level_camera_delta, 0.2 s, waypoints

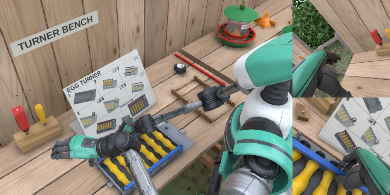R -74 1070 829, -3 100 1, -68 -3 73, 7, tips 13 33 124, 22 56 125, 1 56 123, -10 43 56, -22 41 51. L -216 799 558, -43 90 8, 88 43 -18, 96, tips 15 12 123, 21 -106 124, 4 -106 125, -13 -107 122, -28 -104 102. Base. Camera 1123, 1 70 72, 100 -1 0

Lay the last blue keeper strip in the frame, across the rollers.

R502527502500501497493t508541478i498479490m504484493r500499499l500499500 L496502501500500500500 B500500500
